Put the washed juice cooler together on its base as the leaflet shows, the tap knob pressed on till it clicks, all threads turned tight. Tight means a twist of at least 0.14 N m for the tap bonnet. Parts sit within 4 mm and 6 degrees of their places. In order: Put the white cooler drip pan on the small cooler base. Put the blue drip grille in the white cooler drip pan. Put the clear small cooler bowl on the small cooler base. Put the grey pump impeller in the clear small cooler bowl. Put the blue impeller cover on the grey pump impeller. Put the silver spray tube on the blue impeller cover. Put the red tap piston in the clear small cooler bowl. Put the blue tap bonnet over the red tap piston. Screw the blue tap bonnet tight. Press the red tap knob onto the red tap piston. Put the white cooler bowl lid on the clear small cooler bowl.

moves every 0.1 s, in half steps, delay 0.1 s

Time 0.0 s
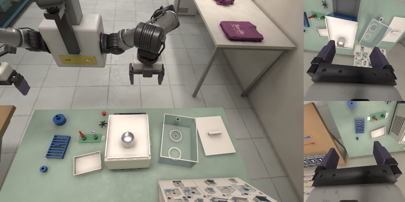C554 R384619340500600500600500506094e319588386 L504612355500600500600500506094e525590430

hold
B500505500
B500518500
B500534500
B500546500
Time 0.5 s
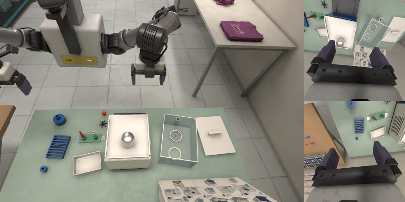C554 R388619340500600500600500506094e322588386 L507613355500600500600500506094e528590430

B499550500
B499546500
B500534499
B500517499
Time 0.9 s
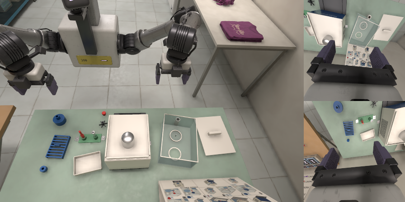C554 R410620342500600500600500506094e342588388 L530612357500600500600500506094e548590432

hold
hold
hold
hold
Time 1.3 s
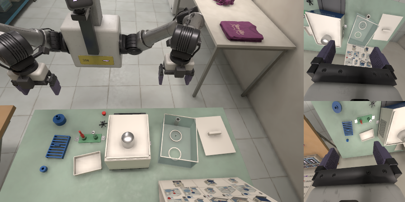C554 R411619342500600500600500506094e346588388 L530613357500600500600500506094e552590432

hold
hold
hold
hold
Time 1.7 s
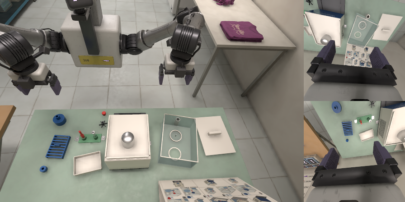C554 R411619342500600500600500506094e346588388 L531612357500600500600500506094e552590432

L500498500
L500494500
Re497494497 L500490500e500490500
R500502500e495488496 L500488500e502484501
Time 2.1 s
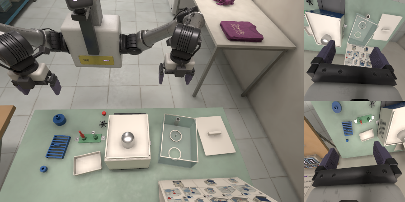C554 R412619342500600500600500506094e346588388 L531612357500600500600500506094e552590432

R500502500e493486496 L500484500e502480501
Re494486495 L500480500e500480500
Re494482495 L500474500e500476500
Re494480495 L500470500e500470500
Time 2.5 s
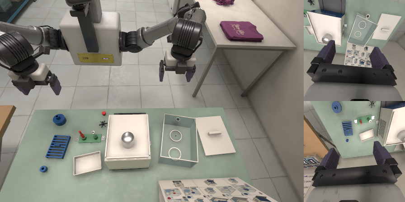C554 R412620342500600500600500506094e345586387 L531608357500600500600500506094e552586432

Re492478493 L500468500e500468500
Re491476492 L500466500e500464500
Re491474492 L500462500e500462500
Re492474491 L500460500e500460500
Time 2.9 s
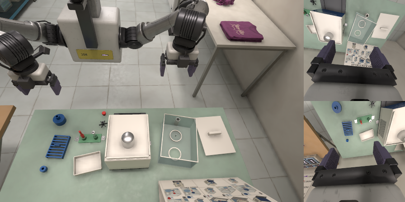C554 R411619342500600500600500506094e343581386 L531600357500600500600500506094e552579432

Re494474492 L501458498e500460500
Re494472492 L500456500e498458499
Re494474492 L500456500e498458499
Re494474492 L500456500e498458499
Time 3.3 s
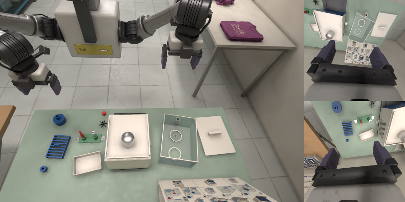C554 R412620342500600500600500506094e342575384 L531591357500600500600500506094e552570432

Re495474490 L500456500e498458499
Re495474490 L500456500e498458499
Re497474492 L500456500e498458499
Re497474492 L500458500e500460500
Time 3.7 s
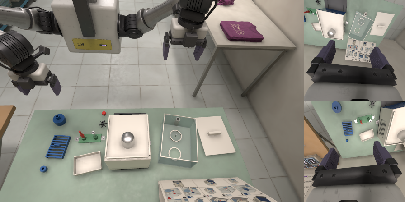C554 R411620342500600500600500506094e341569382 L531581357500600500600500506094e552561432

Re498474490 L500460500e500460500
Re498474490 L500462500e500460500
Re498474490 L500462500e502460501
Re498474490 L500464500e502460501
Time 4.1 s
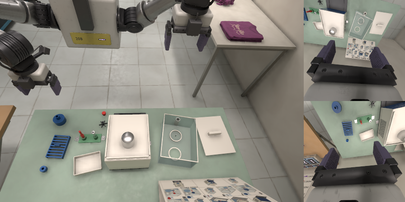C554 R411620342500600500600500506094e340564380 L531572357500600500600500506094e551552432

Re499474492 L500470500e504462501
Re499478492 L500472500e502468501
R500498500e500484494 L500476500e500474500
Re500488494 L500478500e500480500
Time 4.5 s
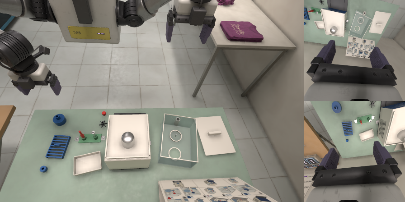C554 R411620342500600500600500506094e340558378 L531566357500600500600500506094e552544432

L500482500e500484500
L500486500e500488500
L500492500e500492500
L500496500
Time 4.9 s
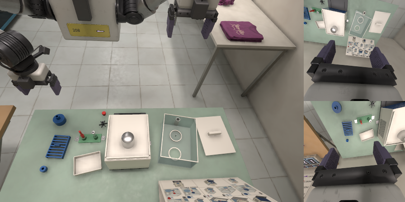C554 R411619342500600500600500506094e340556378 L531562357500600500600500506094e552540432

hold
hold
R503522487497490500460
R507548474496478499460
R511572462494462498460
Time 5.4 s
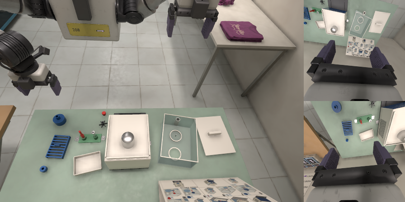C554 R412621341500600499600500509094e340557377 L531562357500600500600500506094e552540432

R516586453490448497460e518556470
R516596448488436495460e518564470
R517598449487428494460e512570474
R518596452487424491468e507578477
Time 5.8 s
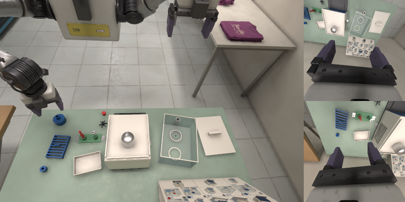C554 R415639331504600494590499544062e344570370 L531562357500600500600500506094e552540432

R518592455488424490500e506578481
R519590456490422487500e505584485
R522590459492422485500e510588488
R523596461492424485500
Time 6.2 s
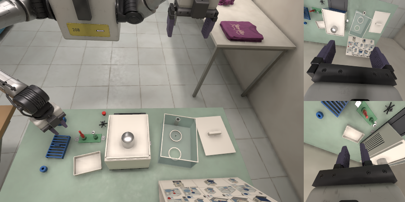C554 R419659321516598491551499586030e346587366 L531562357500600500600500506094e552540432

R524600466495426485500
R523604470497430485500
R526602475499438486500
R526594485501454490500e566582506
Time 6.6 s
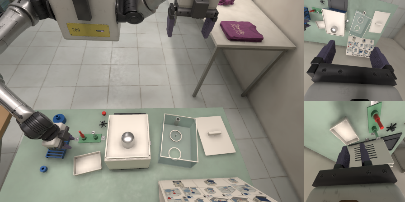C554 R423681314529596501499499600030e352609364 L531562357500600500600500506094e552540432

R524576497501470493500e557558507
R516548500498484496500
R507524501
R503508500
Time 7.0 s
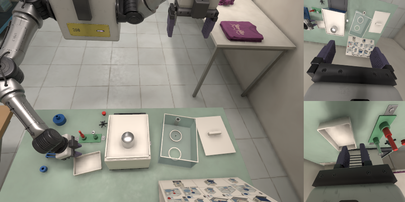C554 R428697312533594510473500596030e364623366 L531562357500600500600500506094e552540432

hold
hold
R500500500
hold
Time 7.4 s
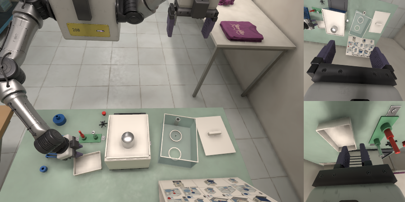C554 R429699312533594509473500596030e365624366 L531562357500600500600500506094e552540432

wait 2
R506516500
R511532502
R517542504500502500500
R517546504
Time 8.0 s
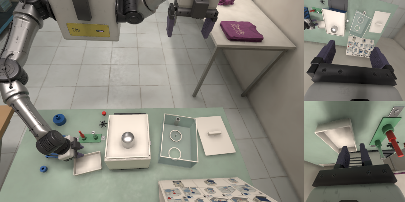C554 R430702312533594509473500596030e367627367 L531562357500600500600500506094e552540432

R516548503
R516544503
R511532502
R507518501
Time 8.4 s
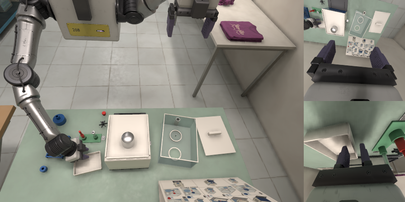C554 R433712313533594509474500597030e375634369 L531562357500600500600500506094e552540432

R503508500
R500504500
hold
hold
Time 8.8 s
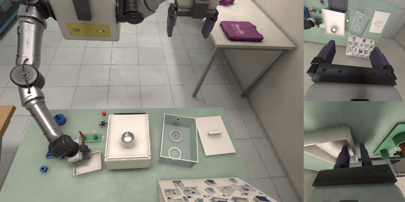C554 R434714313533594509474500597030e378636370 L531562357500600500600500506094e552540432

hold
R500500500500500500470
hold
R500500500
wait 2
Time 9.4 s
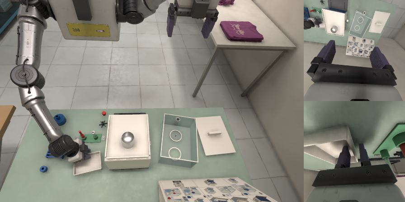C554 R434715313533594509474500597022e378636371 L531562357500600500600500506094e552540432

hold
hold
hold
hold
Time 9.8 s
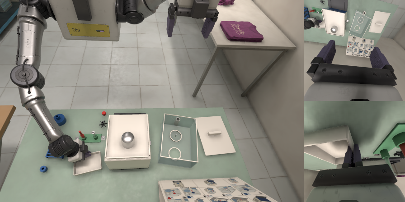C554 R434715313533594509474500597003e378636371 L531562357500600500600500506094e552540432

hold
R500486500
R500464500
R496438507500502500500e447450478
R493418523500504500500e428430473
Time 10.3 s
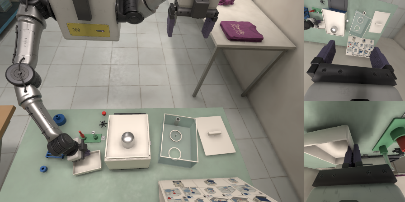C554 R434710314533594508474500597003e375633369 L531562357500600500600500506094e552540432

R490408539502506501500
R491410553503506500500
R495414564501506498500
R501416569501508498500e443428496
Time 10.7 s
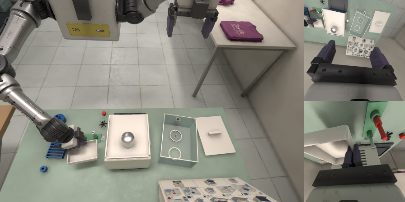C554 R433691323533594507479500598003e359618365 L531562357500600500600500506094e552540432

R506422573500510500500e456428499
R509428579502508501500e467434501
R515432584503508500500e475438502
R521440586501508498500
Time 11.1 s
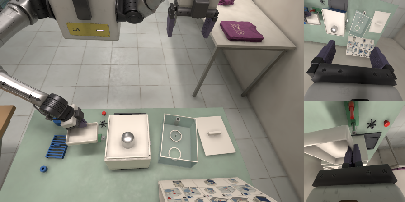C554 R434674339534594505485500599003e348603365 L531562357500600500600500506094e552540432

R529446589500508500500
R538454591502508501500
R547466590502506501500e534466495
R554478588500504500500e553472493
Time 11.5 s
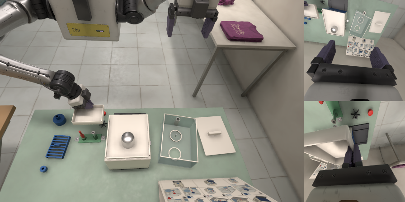C554 R441663358534594503492500600003e348592365 L531562357500600500600500506094e552540432

R562492585e567484492
R568508580501502498500e576500491
R575522572
R577538561
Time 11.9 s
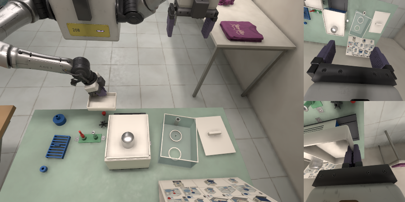C554 R454663376534594502494500600003e362589363 L531562357500600500600500506094e552540432

R577554548
R575566535
R568576522
R563582509e569558515
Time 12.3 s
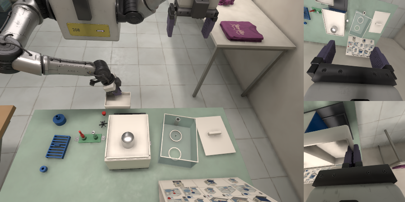C554 R471675386534594503494499600003e381598363 L531562357500600500600500506094e552540432

R554588496
R544592485
R531590476
R518578473
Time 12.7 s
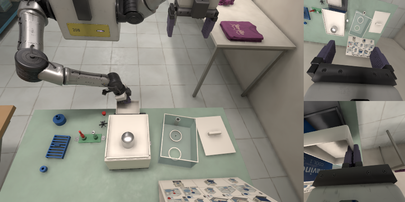C554 R482695385534594503494499600003e394613367 L531562357500600500600500506094e552540432

R507558477
R499534483e508518507
R498516490
R500504494
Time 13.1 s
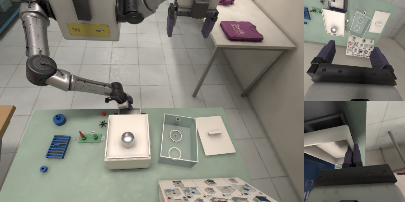C554 R484706381534594503494499600003e397622370 L531562357500600500600500506094e552540432

hold
hold
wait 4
R500502497
R500506494
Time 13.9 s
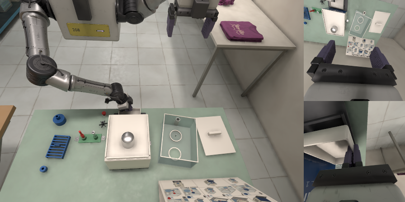C554 R484706380534594503494500600003e398622370 L531562357500600500600500506094e552540432

R501508493
R501508493
R500506494
R500506494
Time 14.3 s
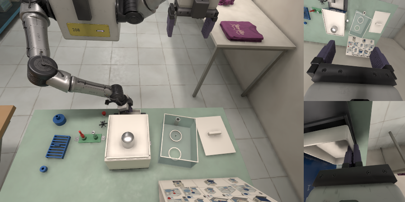C554 R484708379534594503494500600003e398623370 L531562357500600500600500506094e552540432

R501508493
R501508493
R501508496
R500508497
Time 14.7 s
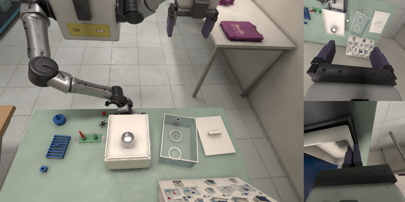C554 R484709378534594503494500600003e398624371 L531562357500600500600500506094e552540432

R500506500
R500506500e497512503
R500506500e492518503
R500504500e492518503
